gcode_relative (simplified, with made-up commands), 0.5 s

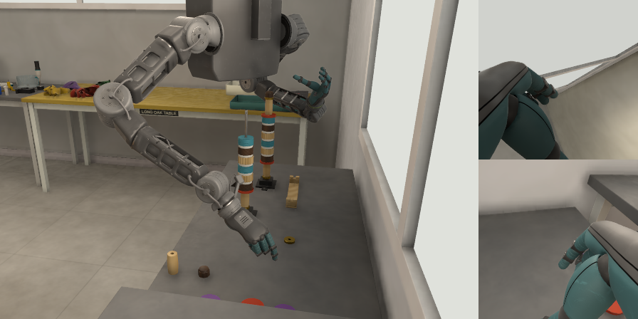R 448 -325 95, 3 39 -92, 100 -7 1, 46, tips 15 5 124, 15 89 125, 6 44 74, -10 40 66. L 204 150 492, -18 -76 63, -96 -2 -29, 96, tips 15 12 123, 21 -106 124, 4 -106 125, -13 -107 122. Base. Camera 1085 -1022 695, -68 65 -34, 69 73 1

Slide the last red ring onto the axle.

T1 G91 G1 X34.7 Y-93.8 Z-28.2 A-0.2 B0.1 C-19.3 S46.5
